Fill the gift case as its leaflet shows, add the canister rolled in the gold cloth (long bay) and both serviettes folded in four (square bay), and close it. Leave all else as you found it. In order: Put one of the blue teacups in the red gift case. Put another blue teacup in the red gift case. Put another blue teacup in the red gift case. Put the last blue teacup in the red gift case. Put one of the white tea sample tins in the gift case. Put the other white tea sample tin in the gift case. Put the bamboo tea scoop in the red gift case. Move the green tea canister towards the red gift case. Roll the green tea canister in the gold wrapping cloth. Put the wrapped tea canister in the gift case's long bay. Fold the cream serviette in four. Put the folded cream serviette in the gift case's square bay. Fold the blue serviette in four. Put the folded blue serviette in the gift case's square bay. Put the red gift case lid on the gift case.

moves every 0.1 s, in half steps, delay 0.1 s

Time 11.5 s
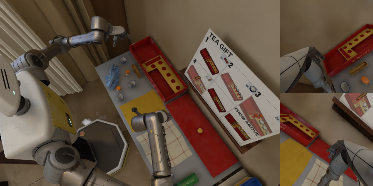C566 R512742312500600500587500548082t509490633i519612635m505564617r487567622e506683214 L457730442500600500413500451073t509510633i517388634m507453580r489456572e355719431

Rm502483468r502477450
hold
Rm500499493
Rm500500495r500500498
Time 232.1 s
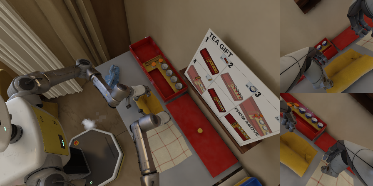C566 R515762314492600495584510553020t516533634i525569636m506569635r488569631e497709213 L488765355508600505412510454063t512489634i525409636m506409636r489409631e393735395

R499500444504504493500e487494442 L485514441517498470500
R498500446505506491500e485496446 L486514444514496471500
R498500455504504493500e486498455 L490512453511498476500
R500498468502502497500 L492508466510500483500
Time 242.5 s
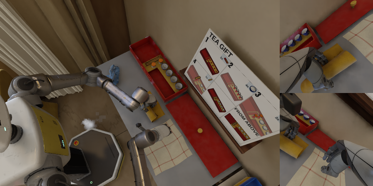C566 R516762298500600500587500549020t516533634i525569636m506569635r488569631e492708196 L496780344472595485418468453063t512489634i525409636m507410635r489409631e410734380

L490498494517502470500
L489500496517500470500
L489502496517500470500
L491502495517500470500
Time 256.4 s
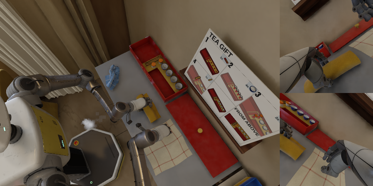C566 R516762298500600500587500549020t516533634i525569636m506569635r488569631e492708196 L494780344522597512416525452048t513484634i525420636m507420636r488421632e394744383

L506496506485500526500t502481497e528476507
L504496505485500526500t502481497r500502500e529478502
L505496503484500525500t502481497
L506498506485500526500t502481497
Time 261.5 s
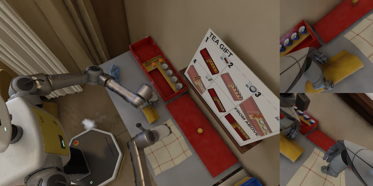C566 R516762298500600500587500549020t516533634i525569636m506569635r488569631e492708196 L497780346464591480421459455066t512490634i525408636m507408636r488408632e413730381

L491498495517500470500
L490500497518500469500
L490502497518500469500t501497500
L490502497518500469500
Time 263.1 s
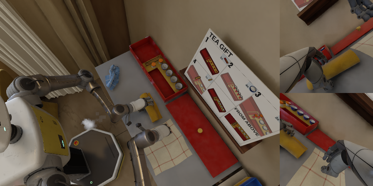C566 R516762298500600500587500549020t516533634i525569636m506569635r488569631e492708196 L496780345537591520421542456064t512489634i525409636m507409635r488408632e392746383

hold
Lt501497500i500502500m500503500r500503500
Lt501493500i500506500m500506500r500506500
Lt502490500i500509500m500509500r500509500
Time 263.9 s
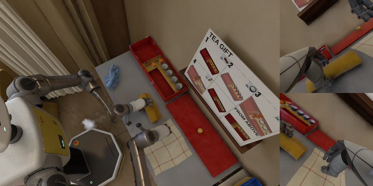C566 R516762298500600500587500549020t516533634i525569636m506569635r488569631e492708196 L496780345537591520421542456046t513481634i525419636m507418636r488419632e392746383

L496502500500500500500t501490498i499505499m499503499
Lt501489498i499506499
L497502501t501490499r500502500
Lt501490499r500501500
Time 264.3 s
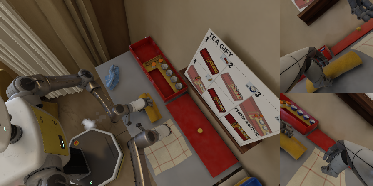C566 R516762298500600500587500549020t516533634i525569636m506569635r488569631e492708196 L496780344537591521421542456045t513481634i525420635m506419636r488421631e392746383

L497502501t501490499
Lt501490499
Lt501490499
Lt501490499
Lt501490499
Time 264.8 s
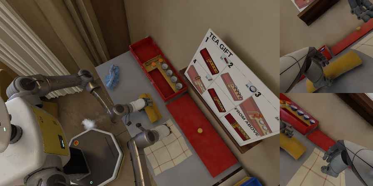C566 R516762298500600500587500549020t516533634i525569636m506569635r488569631e492708196 L496779344537591521421542456045t513481634i525420636m506419636r488421632e392746383

Lt501490499
Lt501490499
Lt501490499
Lt501490499
Lt501490499
L499502502498498503500t501490499e508494502
L501502503495498509500t501490499
L503502504492500514500t501490499
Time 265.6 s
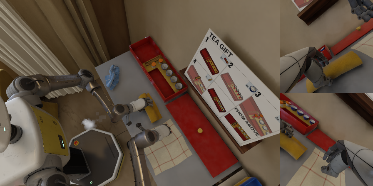C566 R516762298500600500587500549020t516533634i525569636m506569635r488569631e492708196 L496779344535591520420541455045t513481634i525420636m506419636r488421632e392746383

L506502506488500521500t501490499
L508502507485498526500t501491499
L508502507484498528500t501491499
L505504507483500530500t501490499e528478504
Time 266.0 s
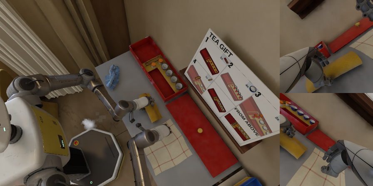C566 R516762298500600500587500549020t516533634i525569636m506569635r488569631e492708196 L497779345521597512416524452045t513481634i525420636m506419636r488421632e396743383

L505504507482500529500t501490499m500504499e529476505
L503506506484500528500t501491499e528478500
L504506505484500528500t501490498
L504508505483500530500t501490498
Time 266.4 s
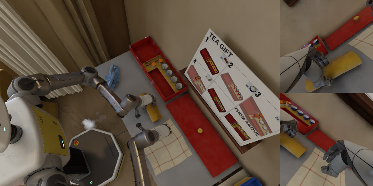C566 R516762298500600500587500549020t516533634i525569636m506569635r488569631e492708196 L498779346501600501413502451045t513481634i525420636m506420635r488421631e402738384

L504508505483500530500t501490499
L504508505482500529500t501490499
L504508505483500527500t501490499
L504508505484500528500t501489499
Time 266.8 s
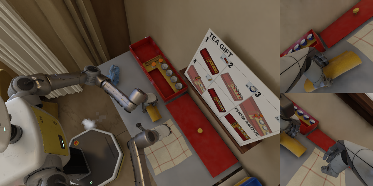C566 R516762298500600500587500549020t516533634i525569636m506569635r488569631e492708196 L500779347481597489415478452046t513483634i525420636m506420635r488421631e408734383

L504508505484500528500t501488499
L503508504485500526500t501488499
L501508503488500521500t501487498
L497506501492500514500t501487498
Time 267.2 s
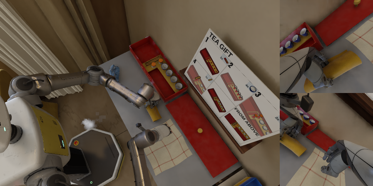C566 R516762298500600500587500549020t516533634i525569636m506569635r488569631e492708196 L501779347463590479421457456047t513484635i525421635m506420635r488422631e415729380

Lt501487498
Lt501487499
Lt501487499
Lt501487499
L494504499t501487499
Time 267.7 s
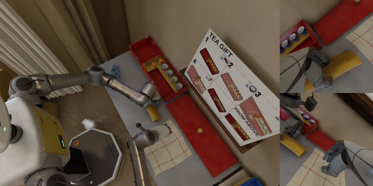C566 R516762298500600500587500549020t516533634i525569636m506569635r488569631e492708196 L501779347459588477423453457047t513484634i525421635m506420635r488422631e417727378

L489504496497500501500t501487499
L482502492496500503500t501487499
L476500489497500505500t501487498
L473500487497500505500t501487498e495502504
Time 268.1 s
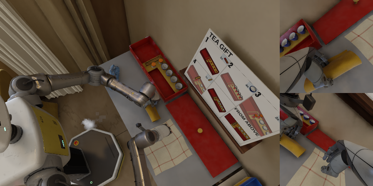C566 R516762298500600500587500549020t516533634i525569636m506569635r488569631e492708196 L499779346458588476423452457047t513484635i525421636m506420635r488422631e416728379

L471502486497500505500t501488498
L471502486497500505500t501488499
L471502486496500507500t501488499
L473502487496500507500t501488499
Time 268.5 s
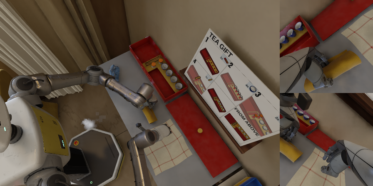C566 R516762298500600500587500549020t516533634i525569636m506569635r488569631e492708196 L494779343455586475425449458047t513483634i525421636m506420635r488421632e414729380

L473502487497500505500t501488499
L471502486497500505500t501488499
L472504484496500507500t501488498
L475504488t501488498
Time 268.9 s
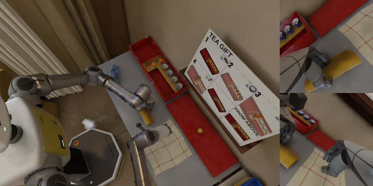C566 R516762298500600500587500549020t516533634i525569636m506569635r488569631e492708196 L488779340452584473427445459046t513483635i525421636m506420635r488421632e412731380

L478504490498500503500t501488498
L485504494498500503500t501488499
L490504497t501488499
Lt501488499
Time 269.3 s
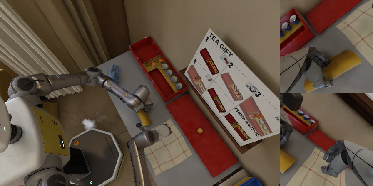C566 R516762298500600500587500549020t516533634i525569636m506569635r488569631e492708196 L486779339450582472429443459046t513483634i525421636m506420635r488422632e411733380

Lt501488499r500501500
Lt501488499
L497502498500502496500t501489499i500504500m500501500r501500500
L498498499505502487500t500497499i500496500m500494500r500493500
L501496503512500479500t499507499i500487500m500486500r500486500
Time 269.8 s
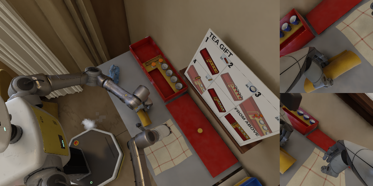C566 R516762298500600500587500549020t516533634i525569636m506569635r488569631e492708196 L486779339452584473427445460046t513484634i525421636m506421635r489422632e411733380

L503494504514500476500t498511500i500483500m500484500r500483500
L503490504514500476500t498512500
L501490503513500477500t499506500
L502490501513500477500
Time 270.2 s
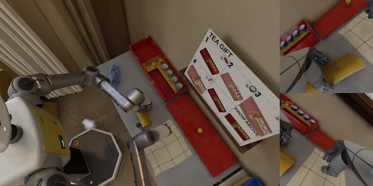C566 R516762298500600500587500549020t516533634i525569636m506569635r488569631e492708196 L487778340468593482419463455073t511494634i525404636m506404635r489404632e407735383

L503488504513500477500
L501488503513500477500t500499500
L501490503514500476500t500498500e487504511
L501490503514500476500
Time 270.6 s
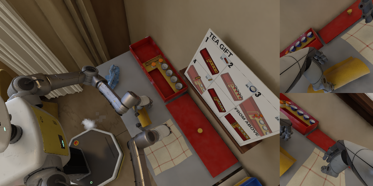C566 R516762298500600500587500549020t516533634i525569636m506569635r488569631e492708196 L489776340484598491414482452076t511496634i525404636m506404635r489404632e404736384

L499490502511500476500
L501490503509500480500t500497500
L506492506506500490500
L511494509
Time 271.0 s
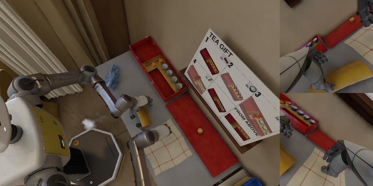C566 R516762298500600500587500549020t516533634i525569636m506569635r488569631e492708196 L491774342500600499413500451074t511495634i525404636m506404635r489404632e401738386

L513494510
L513494510
L511496509
L511498509
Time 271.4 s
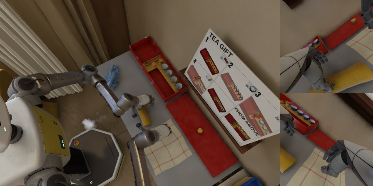C566 R516762298500600500587500549020t516533634i525569636m506569635r488569631e492708196 L494773343500600499413499452074t511494634i525404636m506404635r489404632e402737386

L513498510t500498501
L513498510
L513500510
L512502511
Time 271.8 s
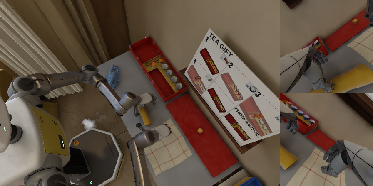C566 R516762298500600500587500549020t516533634i525569636m506569635r488569631e492708196 L497772345499600499413499451075t511495634i525404636m506404635r489404632e404735386

L512504511
L512506511
L510506510e506492501
L510508510
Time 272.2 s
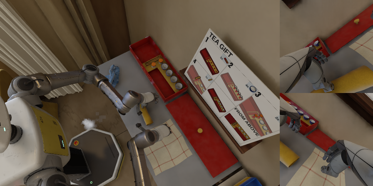C566 R516762298500600500587500549020t516533634i525569636m506569635r488569631e492708196 L500772346499600499413498451075t511495634i525404636m506404635r489404632e405734386

L512510511t501496500
L510508510
L505504507t501493500
L498498503t501494500
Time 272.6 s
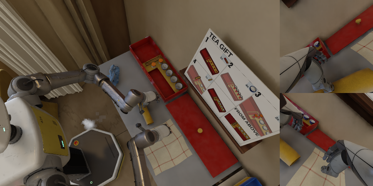C566 R516762298500600500587500549020t516533634i525569636m506569635r488569631e492708196 L503772348498600499413498451075t511495634i525404636m506404635r489404632e407732386

L489492499
L489488496
L492490498t500502500
Lt499503500
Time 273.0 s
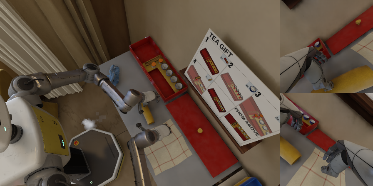C566 R516762298500600500587500549020t516533634i525569636m506569635r488569631e492708196 L502771348500600499413499451071t512491634i525404636m506404635r489404632e406732386

L497498501
hold
L495498497t500499500i500502500m500502500r500502500
L490498494501502498500t500497500i500500499m500501500
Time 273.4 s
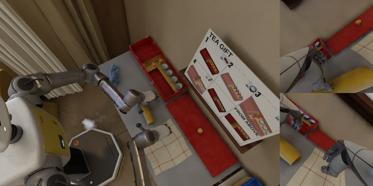C566 R516762298500600500587500549020t516533634i525569636m506569635r488569631e492708196 L502771348500600499413499451073t511493634i525404636m506404635r489404632e406732386

L483496490t500492500i500502500m500502500
L477496487502504497500t500499500
L473496483503506495500
L471498482502506497500
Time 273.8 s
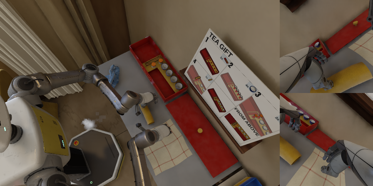C566 R516762298500600500587500549020t516533634i525569636m506569635r488569631e492708196 L498770345502600501411502454067t512489634i525406636m506406635r489405632e405734386

L473502483502506497500e490506506
L477510485502506497500t500501500e488506505
L482518488502504497500e487510499
L488526493502502497500e488512498
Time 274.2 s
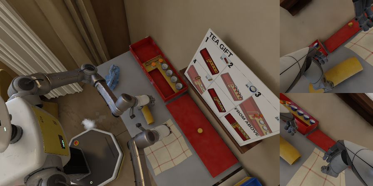C566 R516762298500600500587500549020t516533634i525569636m506569635r488569631e492708196 L493772341505600503410506458069t512491634i525406636m506406635r489405632e401736387

L493530496502502497500
L496530500501504498500
L497526498499504497500
L496522500
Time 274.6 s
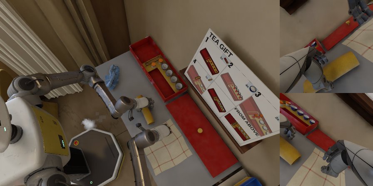C566 R516762298500600500587500549020t516533634i525569636m506569635r488569631e492708196 L493778341507600503409508460069t512492634i525406636m506406635r489405632e399738387

L496514500501500498500
hold
hold
hold
Lt500497500i500502500m500503500r500503500
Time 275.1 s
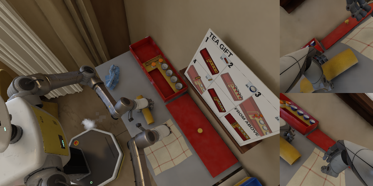C566 R516762298500600500587500549020t516533634i525569636m506569635r488569631e492708196 L492781341508600504409509460069t512492634i525406636m506406635r489405632e397740386

Lt501494500i500505500m500507500r500506500
Lt502491500i500508500m500509500r500509500
Lt502489500i500510500m500510500r500510500
Lt502490500i500511500m500511500r500511500
Lt502491500i500511500m500511500r500511500
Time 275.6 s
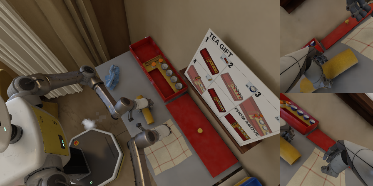C566 R516762298500600500587500549020t516533634i525569636m506569635r488569631e492708196 L492781341508600504409509460052t513483634i525414636m506415635r489415632e397740386

Lt501491500i500511500m500511500r500511500
Lt500501500i500507500m500506500r500506500
Li500508499m500502499r500507499
Lt501489498m500503498r500508499
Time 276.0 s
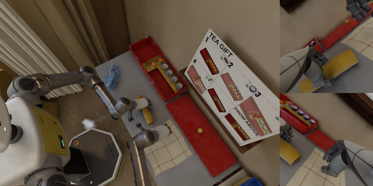C566 R516762298500600500587500549020t516533634i525569636m506569635r488569631e492708196 L492781341508600504409509460042t513482635i525424636m506425636r489425632e397740386

Lt502482497i499509497m500504498
Lt502476496i498511497m500506499r500505499
Lt502476496
Lt502476496
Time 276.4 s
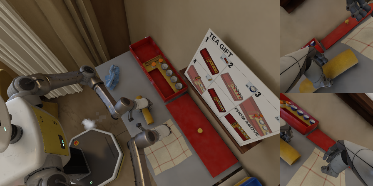C566 R516762298500600500587500549020t516533634i525569636m506569635r488569631e492708196 L492781341508600504409509460040t513483634i525427635m506426635r489428632e397740386

Lt502476495
Lt502476495
Lt502476496
Lt502477496
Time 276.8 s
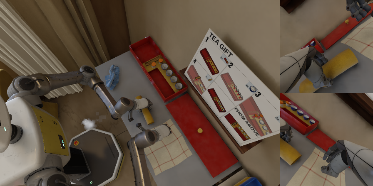C566 R516762298500600500587500549020t516533634i525569636m506569635r488569631e492708196 L492781341508600504409509460040t513483634i524427636m506427636r489428632e397740386

Lt502477496
Lt502476496
Lt502476496
Lt502476496
Lt502476496
Lt502476496
Lt502476496
Lt502476496
Lt502476496
Lt502476496
Lt502476496
L497496501t502476495
L497492501t502476495
L499486502499500502500t502476496
L499480502t502476496
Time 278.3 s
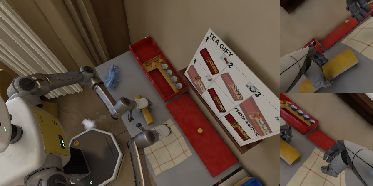C566 R516762298500600500587500549020t516533634i525569636m506569635r488569631e492708196 L492780341508600504409509460040t513483634i524427636m506426636r489428632e397740387

L497476501499498502500t502476496
L497476501498498503500t502476496
L498476499t502476495
L498476499499500502500t502476495
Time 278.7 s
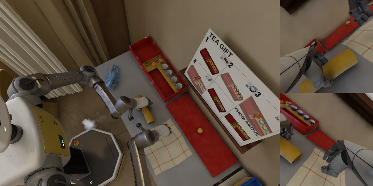C566 R516762298500600500587500549020t516533634i525569636m506569635r488569631e492708196 L492776341506600503409506459040t513483635i524427636m506427636r489428632e399738387

L497476501499500502500t502476495
L497476501499498502500t502476496e513484505
L497478501501498503500t502476496e513486505
L497482501501500503500t502476496
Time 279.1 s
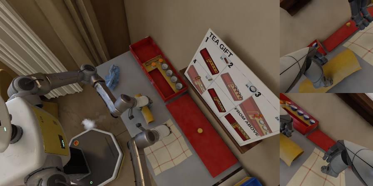C566 R516762298500600500587500549020t516533634i525569636m506569635r488569631e492708196 L492772341504600502409505458040t513483634i524427636m506426636r489428632e401736388

L497488501499500502500t502476496
Lt502476496
Lt502476495
Lt502476495
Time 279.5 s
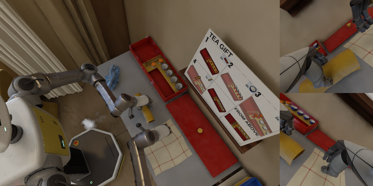C566 R516762298500600500587500549020t516533634i525569636m506569635r488569631e492708196 L492769341503600502409503458040t513483635i524427636m506426636r489428632e402735388

Lt502476495
Lt502476496
Lt502476496
Lt502476496
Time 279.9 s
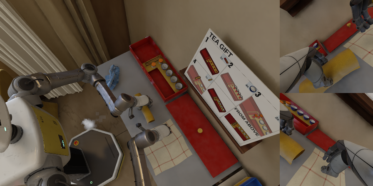C566 R516762298500600500587500549020t516533634i525569636m506569635r488569631e492708196 L492769341503600502409504458040t513483635i524427636m506426636r489428632e402735388

Lt502476496
Lt502476495
Lt502476495
Lt502476496
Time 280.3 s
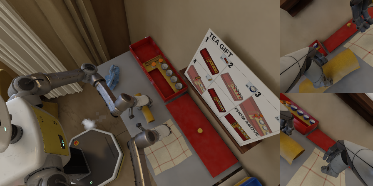C566 R516762298500600500587500549020t516533634i525569636m506569635r488569631e492708196 L492769341503600502409504458040t513483635i524427636m506426636r489428632e402735388

Lt502476496
Lt502476496
L500488504t502476495
L501474510501498498500t502476495
L503458515t502476495
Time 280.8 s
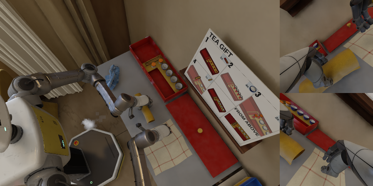C566 R516762298500600500587500549020t516533634i525569636m506569635r488569631e492708196 L493768341503600502409504458040t513483635i524427636m506426636r489428632e402734388

L504446518502498497500t502476496
L509444525502498497500t502476496
L513448535502496497500t502476496e510470519
L519458543502496497500t502476495e507470520
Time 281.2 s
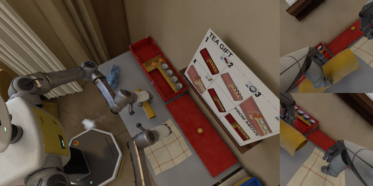C566 R516762298500600500587500549020t516533634i525569636m506569635r488569631e492708196 L494759345505600503410506457040t513483635i524427636m506426636r489428632e404731390

L524472548502498497500t502476495e503474520
L526480551502498497500t502476496e499480518
L528486552500496496500t502476496e500482516
L530488553500496496500t502476496
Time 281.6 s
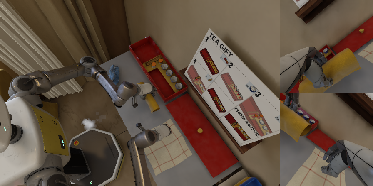C566 R516762298500600500587500549020t516533634i525569636m506569635r488569631e492708196 L500753355507600504411509455040t513483635i524427636m506426636r489428632e405725395

L530488553503498495500t502476495
L531490552503498495500t502476495
L531492552t502476495
L532494553502498497500t502476496
